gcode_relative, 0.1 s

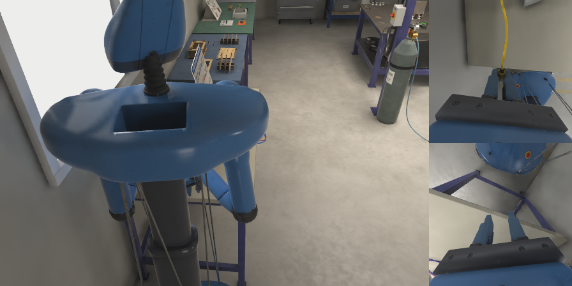R 282 -61 121, 15 7 -99, -42 91 0, 34. L 417 217 161, 25 10 -96, -30 -94 -18, 15. Base. Camera -940 -150 1269, 81 -2 -58, -5 -100 -4

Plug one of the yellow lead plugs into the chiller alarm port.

T2 G91 G1 X-0.5 Y-0.4 Z0.2 A0.0 B0.0 C0.0 S0.2
